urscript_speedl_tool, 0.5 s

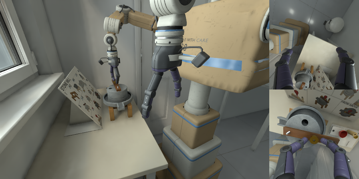R -129 264 722, 0 100 0, -50 0 87, 36, tips 0 -27 146, 0 26 147. L 75 173 290, 0 100 0, -74 0 -68, 126, tips 0 73 146, 0 -72 147. Base. Camera 469, -1 42 91, 100 3 0

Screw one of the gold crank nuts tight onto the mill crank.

speedl(in_tool([0.000, 0.001, 0.006, 0.00, 0.00, -0.89]), a=5) # right
rq_move(182) # right
set_thumb([0.000, 0.000, 0.000]) # right
set_index([0.000, 0.000, 0.000]) # right
speedl(in_tool([0.000, 0.000, 0.000, 0.00, 0.00, 0.00]), a=5) # left
rq_move(0) # left
set_thumb([0.000, 0.000, 0.000]) # left
set_index([0.000, 0.000, 0.000]) # left
set_base([0.000, 0.000, 0.000])
